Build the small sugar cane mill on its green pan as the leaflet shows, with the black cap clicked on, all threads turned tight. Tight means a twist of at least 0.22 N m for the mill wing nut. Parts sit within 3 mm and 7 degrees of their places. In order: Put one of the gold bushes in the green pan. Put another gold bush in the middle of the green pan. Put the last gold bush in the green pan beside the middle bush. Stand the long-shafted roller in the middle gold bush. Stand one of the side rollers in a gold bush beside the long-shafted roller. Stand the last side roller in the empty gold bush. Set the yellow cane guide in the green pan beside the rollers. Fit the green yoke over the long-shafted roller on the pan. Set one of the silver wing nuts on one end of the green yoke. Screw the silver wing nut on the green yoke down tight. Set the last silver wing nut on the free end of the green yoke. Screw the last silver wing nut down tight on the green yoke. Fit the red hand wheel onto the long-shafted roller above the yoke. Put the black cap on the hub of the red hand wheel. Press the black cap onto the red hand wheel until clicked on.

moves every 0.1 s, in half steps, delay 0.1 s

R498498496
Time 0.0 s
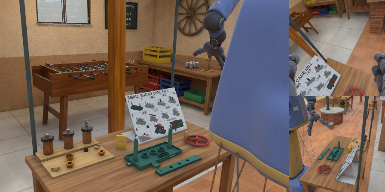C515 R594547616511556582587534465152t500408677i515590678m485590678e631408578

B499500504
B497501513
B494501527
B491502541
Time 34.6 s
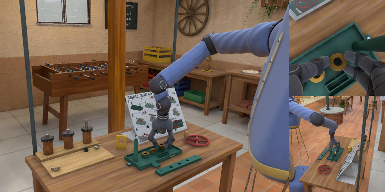C515 R528658571503596526600495506028t500474676i515524678m485525678e593522613

R500508496
R500506498
R500506498
R500506498
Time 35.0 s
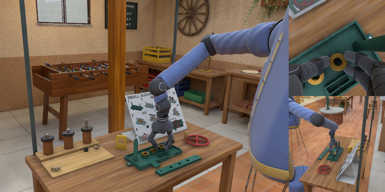C515 R528660572503596526600495506028t500474676i515524678m485525678e593523613

R500506496
hold
Rt500511497i500490496
hold
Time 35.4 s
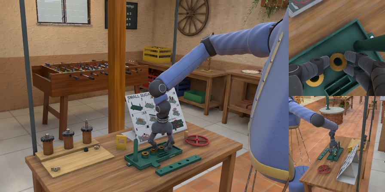C515 R528661571503596526600495506028t500475676i515525678m485525678e593524613

hold
Rt500506499i500495499m500495499
R500500498t500500499i500500501m500500501
Rt500499500i500502501m500502500
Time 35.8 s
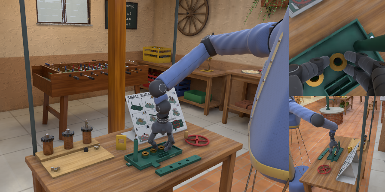C515 R528661571503596526600495506028t500474676i515525678m485525678e593524613

Rt500497500i500502500m500503500
Rt500496500i500503499m500504499
hold
Rt500498500i500502500
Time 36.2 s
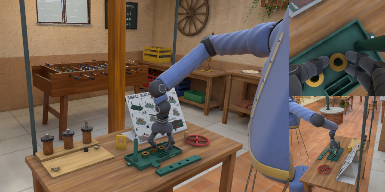C515 R528662571503596526600495507037t500470676i515529677m485530677e593524613

Rt500499500i500502500m500501500
Rt500499501
Rt500498501
Ri500501501m500501501
hold
R502490498
R502480498
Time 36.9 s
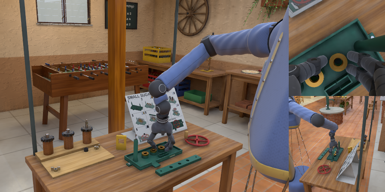C515 R528661572503596526600495506040t500468677i515531678m485531678e593524613

R500470496
R500460496e509480505
R500458498e508480503
R500466498e507480505
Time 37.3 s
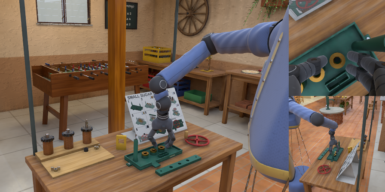C515 R528654571502596526600496507040t500468677i515531679m485531678e594520614

R500478496e506492503
Re506498503
hold
hold
hold
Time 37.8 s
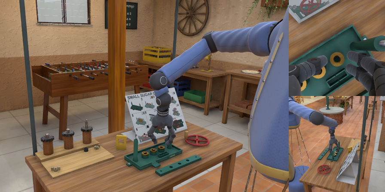C515 R528652571503596526600496507040t500468677i515531679m485531678e594519614

R488488499t500492500i500508500m500507500e486480498
R472476501502496500500t500485500i500515500m500514500e470464494
R445464504504488500500e464466494
R427460503506482501500e457476489
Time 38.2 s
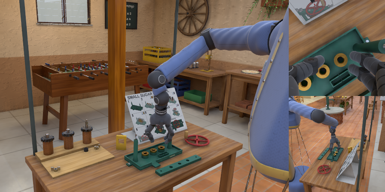C515 R522648572501596527599496510063t500456677i515542679m485542678e589513613

R413458506508478501500e451482486
R401458506508474503500e451480486
R396460508508472503500m500501500e452482484
R396464510509472505500e454484484
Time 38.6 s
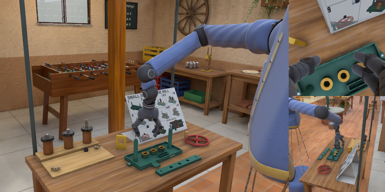C515 R502641574495595532596496528069t500454677i515545678m485545678e578509609

R396466508509474505500
R396468510507474505500
R394470510507472505500
R394470510507472507500e462488483
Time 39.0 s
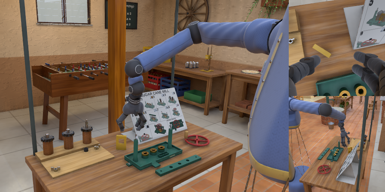C515 R479635577486593535589496545069t500453677i515545678m485545678e568506605

R396472512507472507500
R394474511507472507500e473510487
R394478511507472509500
R394480511507472509500
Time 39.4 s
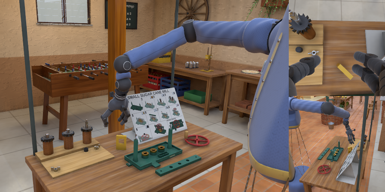C515 R454630581474590535577497564069t500453677i515545678m485545678e561506601

R394480513507472509500
R396482512505472509500
R404488513505476509500
R414494510503480508500
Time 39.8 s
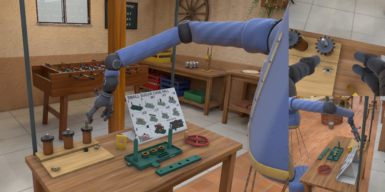C515 R434627583465588533565497576069t500453677i515545678m485545678e554506597

R437500505503486506500e474510485
R462502501e477506487
R482500498
R496498500500500502500
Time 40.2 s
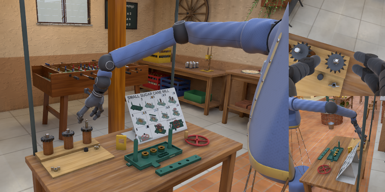C515 R424628584461587532561498580069t500453677i515545678m485545678e549506594

hold
hold
R502514496
R502532496
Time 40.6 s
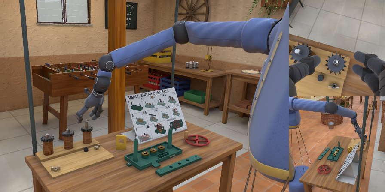C515 R424629585461587531560498580069t500453677i515545678m485545678e550507594

R502554496
R500560498
R502554498
R502534496
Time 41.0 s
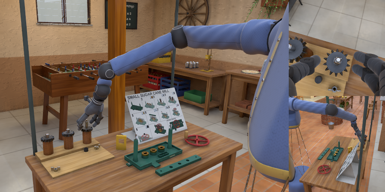C515 R424641585461587532561498580069t500453677i515545678m485545678e548514593

R502514496
hold
R500496498
hold
